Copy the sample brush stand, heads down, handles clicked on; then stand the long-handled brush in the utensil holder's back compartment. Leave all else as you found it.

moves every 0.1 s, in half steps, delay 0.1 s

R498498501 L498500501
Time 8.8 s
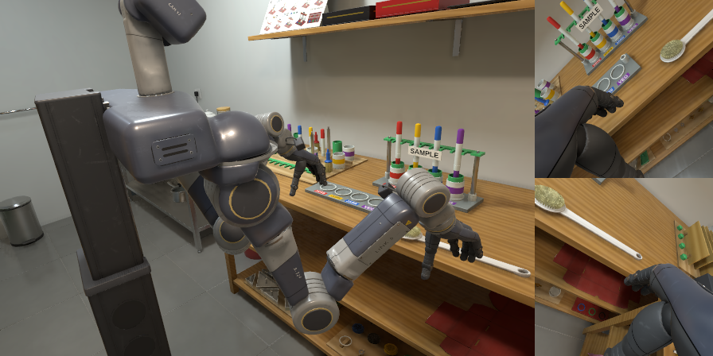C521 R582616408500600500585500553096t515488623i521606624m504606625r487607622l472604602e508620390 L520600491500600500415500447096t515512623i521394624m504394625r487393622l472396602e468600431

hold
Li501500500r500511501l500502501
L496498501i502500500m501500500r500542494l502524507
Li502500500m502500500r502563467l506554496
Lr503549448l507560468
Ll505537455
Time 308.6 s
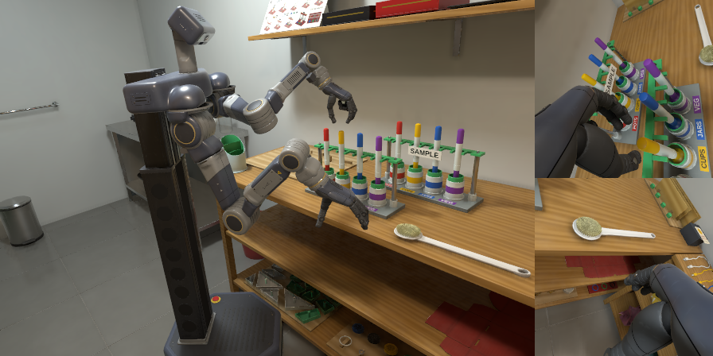C521 R538616462500600500600500492096t515488623i521606624m504606625r487607622l472604602e467619491 L561568573501600502406501533036t515479624i524428625m506428626r490460564l479461559e488552538

Lr500500502l500500501e503498501
Lr500500502
hold
B501498500
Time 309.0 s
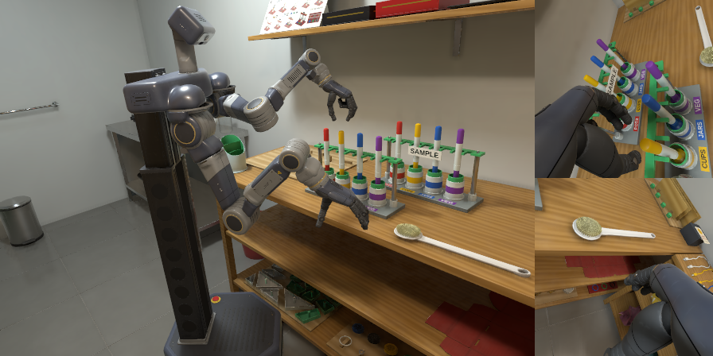C521 R538616462500600500600500492096t515488623i521606624m504606625r487607622l472604602e467619491 L562567573501600502406501534036t515479624i524428625m506428626r490460566l479461560e488551538

B503491500
B506482500
B510472500
B514463500
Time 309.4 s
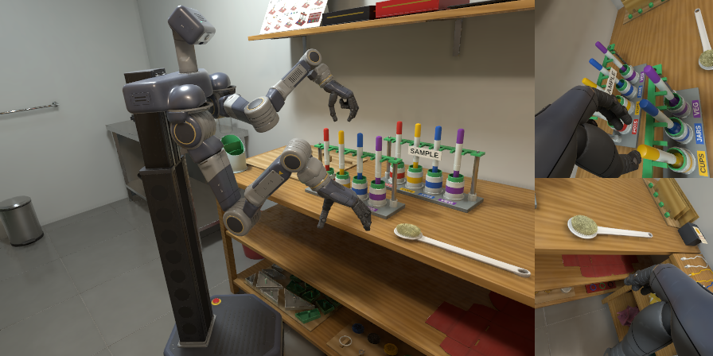C521 R540616456500600500600500492096t515488623i521606624m504606625r487607622l472604602e469619483 L563567567501600501406501534036t515479624i524428625m506428626r490460566l478461560e490551531

B516455500
B518449500
B520445500
B522441500
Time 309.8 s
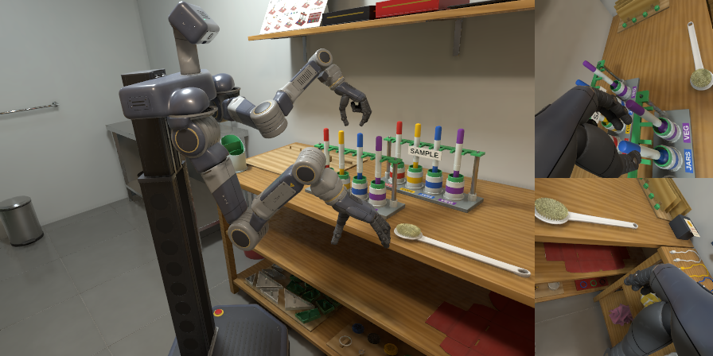C521 R546616432500600500600500492096t515488623i521606624m504606625r487607622l472604602e475619461 L570568543501600501406501534036t515479624i524428625m506428626r490460566l479461560e496551509

B522438500
B522438500
B522439499
B521441499
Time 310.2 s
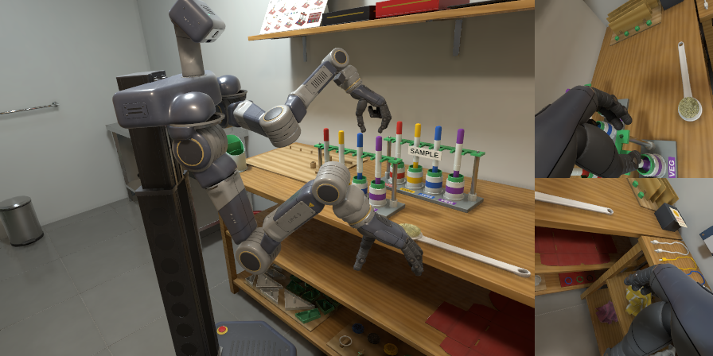C521 R554616404500600500600500492096t515488623i521606624m504606625r487607622l472604602e483619433 L577568515501600502406501534036t515479624i524428625m506428626r490460566l479461560e504551481

B520444500
B518450500
B516457500
B513464500
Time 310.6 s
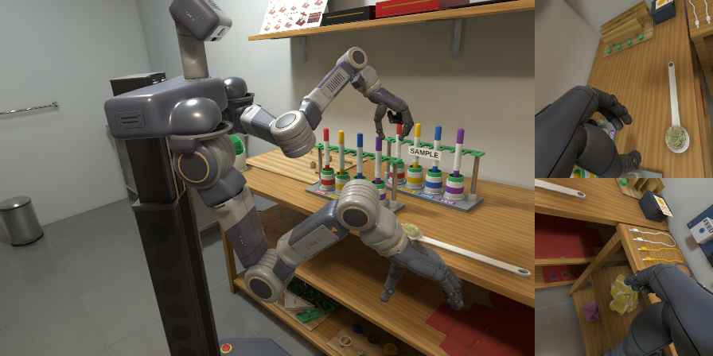C521 R560616381500600500600500492096t515488623i521606624m504606625r487607622l472604602e489619410 L584568491501600502406501534036t515479624i524428625m506428626r490460566l479461560e510551458

B510472500
B507482500
B503492500
hold
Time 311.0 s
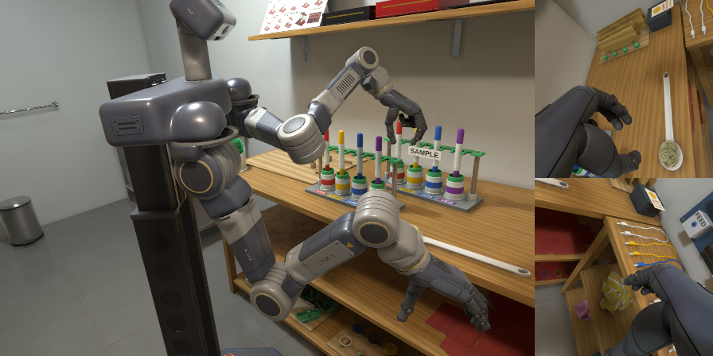C521 R562616372500600500600500492096t515488623i521606624m504606625r487607622l472604602e491619401 L586568482501600502406501534036t515479624i524428625m506428626r490460566l479461560e513551449

hold
hold
hold
hold
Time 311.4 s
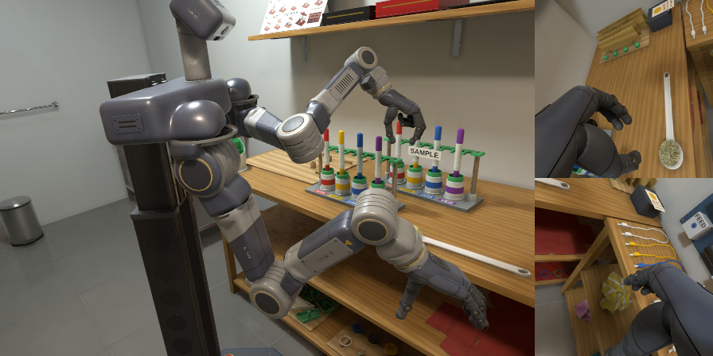C521 R562616373500600500600500492096t515488623i521606624m504606625r487607622l472604602e491619402 L586567484501600501406501534036t515479624i524428625m506428626r490460566l479461560e512551449

hold
hold
hold
L506524500500498500500t500501500i500498500m500499500
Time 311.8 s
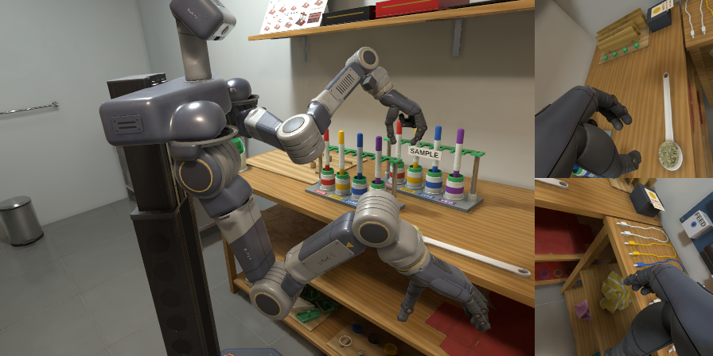C521 R562616372500600500600500492096t515488623i521606624m504606625r487607622l472604602e491619401 L586568483501600502406501534036t515479624i524428625m506428626r490460566l479461560e512551449

L519548494500492500500
L525562492500480500500
L525566494500470500500
L523564495498466501500e477542493
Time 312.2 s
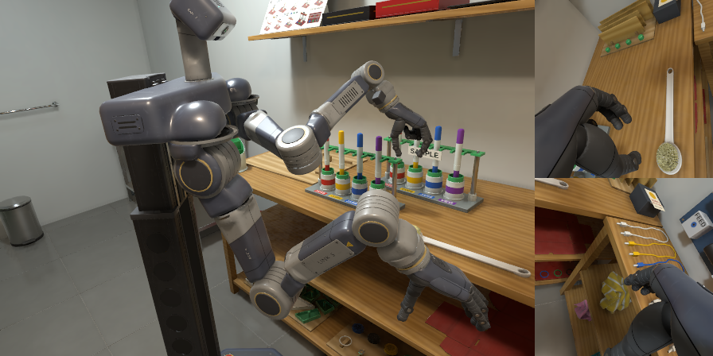C521 R562616372500600500600500492096t515488623i521606624m504606625r487607622l472604602e491619401 L591580481500600502402500521038t515479624i524426625m506427626r490460566l479461560e510561449

L521558493497466499500
L521556493499464498500
L522556495500464500500
L522554495500464500500
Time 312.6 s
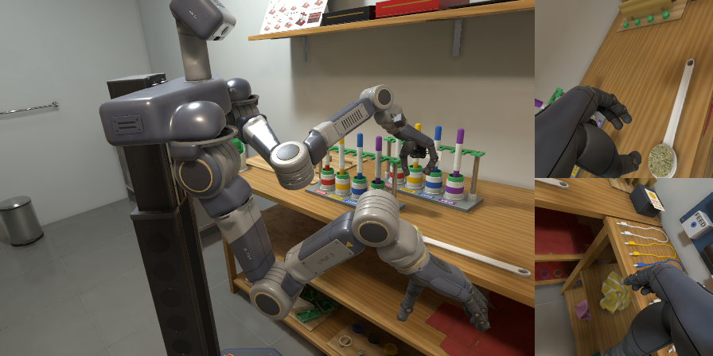C521 R562616372500600500600500492096t515488623i521606624m504606625r487607622l472604602e491619401 L596593479500600501400500494038t515480624i524426625m506427626r490460566l479461560e506569448

L522554495500464500500
L522556495499464498500e494526506
L520556496499464498500
L519556494499464498500
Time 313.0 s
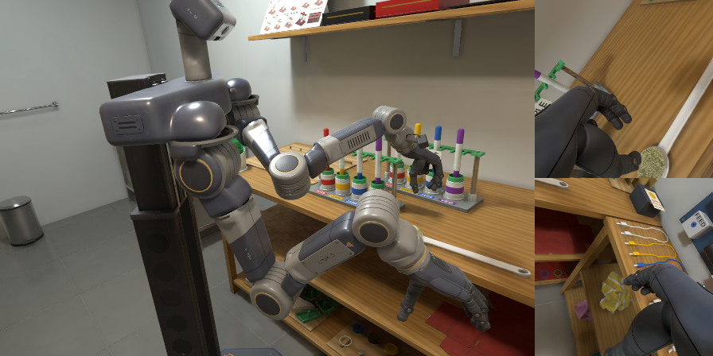C521 R562616372500600500600500492096t515488623i521606624m504606625r487607622l472604602e491619401 L601606478500600501406500467038t515480624i524426625m506427626r490460566l479461560e504575450

L520556496500464500500
L518556496498464501500
L518558496497464499500
L518568496499468498500
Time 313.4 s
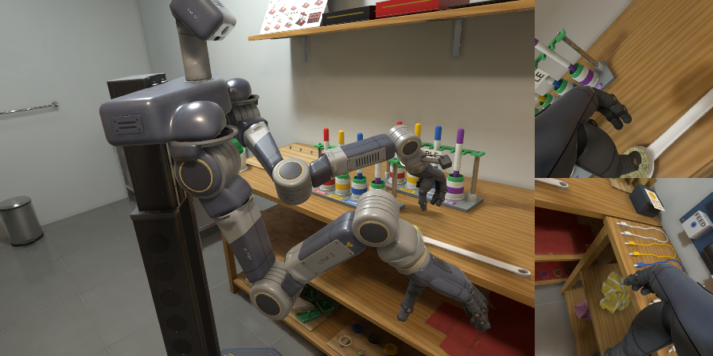C521 R562616372500600500600500492096t515488623i521606624m504606625r487607622l472604602e491619401 L606618476500600500418500443038t515480624i524426625m506427626r490460566l479461560e507580454

L516574497499474498500e520518523
L510564499499484498500e514514518
L502548499
L498526501498498501500
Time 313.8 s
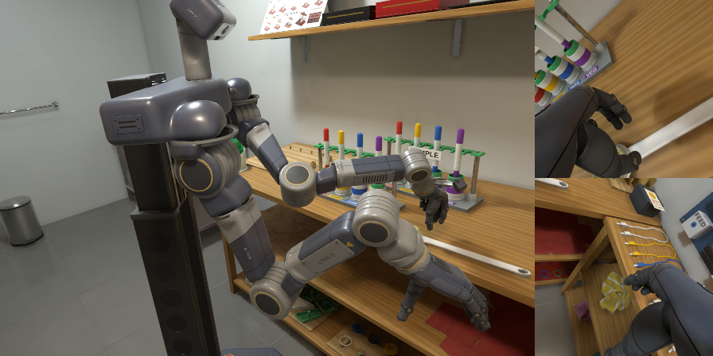C521 R562616372500600500600500492096t515488623i521606624m504606625r487607622l472604602e491619402 L609633476500600500426501433038t515480624i524426625m506427626r490460566l479461560e509584457

hold
hold
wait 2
L495524504
L494548506502500499500
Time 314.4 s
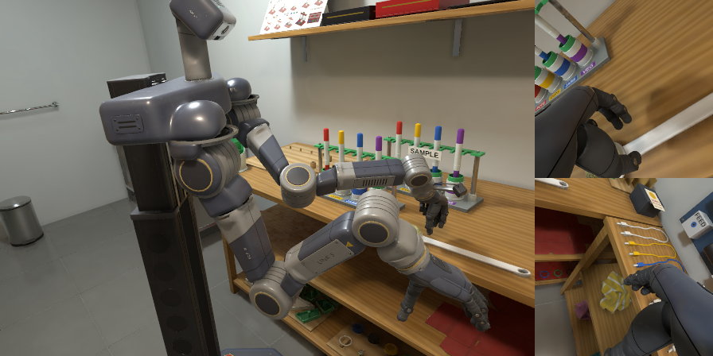C521 R562616372500600500600500492096t515488623i521606624m504606625r487607622l472604602e491619402 L609634475500600500426500433038t515480624i524426625m506427626r490460566l479461560e509585458

L494554506
L497542505
L499522503
L498506501
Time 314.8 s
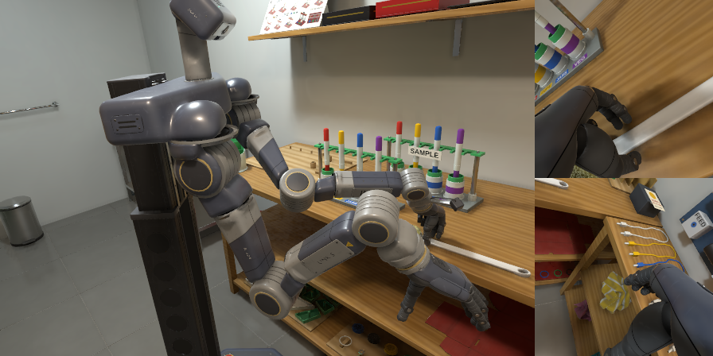C521 R562616372500600500600500492096t515488623i521606624m504606625r487607622l472604602e491619402 L608645476500600501426500433038t515480624i524426625m506427626r490460566l479461560e509589461

hold
hold
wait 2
Lt500492500i500508500m500509500
Lt500488500i500512500m500512500
